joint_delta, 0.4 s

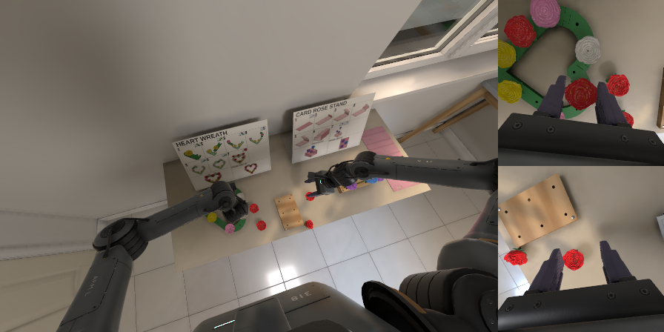R joints 74 74 -123 111 -32 -6 -140, 317 -344 107, 7 29 -95, 97 -24 0, 57. L joints 48 16 -90 96 -73 -50 -37, 332 1 87, 17 -6 -98, -30 -95 0, 46. Torso joints 585. Base. Camera 214 -16 893, 35 -10 -93, -28 -96 0

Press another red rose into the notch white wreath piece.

R500501500500500500500500 L500511493472550513445490 B500500500
